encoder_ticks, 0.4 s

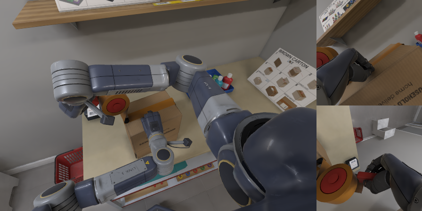R joints 12 84 -74 99 51 -90 -36, 514 3 449, 72 -40 -57, 3 83 -55, 17, tips 15 30 123, 22 60 124, 3 63 124, -13 64 122, -27 65 109. L joints -19 41 -81 77 -38 -78 91, 446 -207 274, 63 -17 -76, -74 20 -65, 0, tips 12 -49 121, 21 -51 126, 3 -54 126, -13 -48 122, -28 -49 109. Torso joints 822. Base. Head -29 50. Camera 100 -39 829, 56 -32 -77, -49 -87 0
2181,3000,1201,3170,2623,1020,1639,17,15,30,123,22,60,124,3,63,124,-13,64,122,-27,65,109,1827,2513,1130,2926,1620,1156,3087,0,12,-49,121,21,-51,126,3,-54,126,-13,-48,122,-28,-49,109,822,0,0,2048,1714,2615

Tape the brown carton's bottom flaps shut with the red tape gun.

2057,3020,1147,3061,2610,977,1637,2,25,66,106,21,46,119,4,59,122,-13,57,121,-26,63,108,1828,2511,1130,2921,1624,1158,3089,0,15,-49,122,21,-45,124,4,-50,125,-13,-46,121,-28,-49,109,822,0,0,2048,1714,2615
